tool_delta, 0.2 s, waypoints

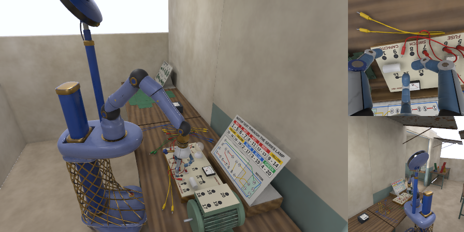R 47 768 819, -1 100 0, 38 0 92, 54, tips 0 -63 147, 18 10 132, -18 10 132. Base. Camera 909, 0 48 88, 100 -1 0

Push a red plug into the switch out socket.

R499496525500499467506t500495500i500501501m499502501 B500500500
